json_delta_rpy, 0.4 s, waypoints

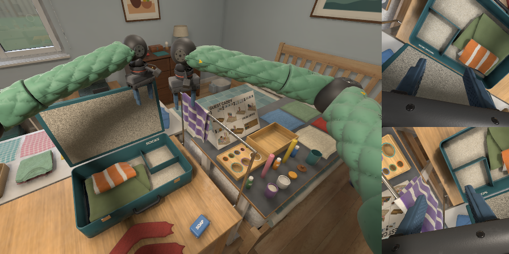R 773 -43 1266, 0 0 -100, -27 96 0, 59. L 836 130 1267, 0 1 -100, -75 67 1, 58. Base. Head -5 38. Camera 179 -17 1635, 77 -6 -64, -9 -100 0

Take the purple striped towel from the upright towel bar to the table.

{"right": {"position": {"x": 41.2, "y": -64.5, "z": -2.0}, "rotation": {"roll": -0.1, "pitch": 0.2, "yaw": 7.6}}, "left": {"position": {"x": 98.8, "y": -113.4, "z": -1.5}, "rotation": {"roll": -0.3, "pitch": -0.1, "yaw": -13.7}}, "base": {"forward": -0.1, "left": 0.1, "turn_left": 0.0}}
